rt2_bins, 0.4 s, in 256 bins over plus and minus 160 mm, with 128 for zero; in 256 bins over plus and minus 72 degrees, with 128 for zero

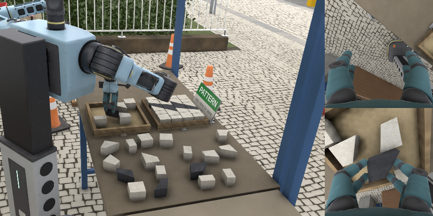R 324 -8 913, 0 0 -100, -82 -58 0, 52, tips 19 -30 130, 19 38 131, -19 25 130, -19 -31 131. L 352 405 1090, 0 0 -100, 0 -100 0, 112, tips 19 66 131, 19 -66 131, -19 -66 131, -19 66 131. Base. Camera -761 -1058 1646, 74 52 -44, 60 -80 7

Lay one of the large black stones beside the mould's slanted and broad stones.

0 128 128 117 128 128 128 171 128 128 128 128 128 128 128 128 128 128 128 128 128 128 128 128 128 128 0 128 128 128 128 128 128 128 128 128 128 128 128 128 128 128
